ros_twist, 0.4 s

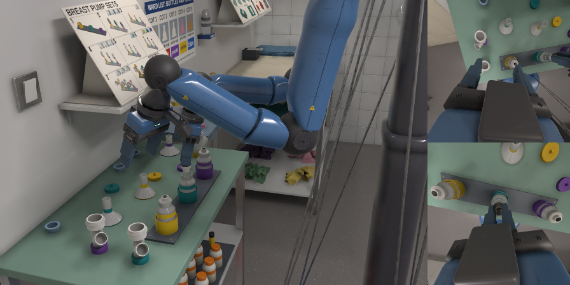R 469 79 961, 19 8 -98, 38 -92 0, 17. L 488 317 1081, 40 -14 -91, -35 -94 0, 70. Base. Camera 44 1126 1485, 28 -88 -39, -95 -30 -2

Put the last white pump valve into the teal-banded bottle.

right_twist: {linear: {x: -0.004, y: 0.001, z: -0.060}, angular: {x: 0.00, y: 0.00, z: 0.00}}
right_gripper: {position: 0.012}
left_twist: {linear: {x: 0.000, y: 0.000, z: 0.000}, angular: {x: 0.00, y: 0.00, z: 0.00}}
left_gripper: {position: 0.070}
cmd_vel: {linear: {x: 0.000, y: 0.000}, angular: {z: 0.000}}
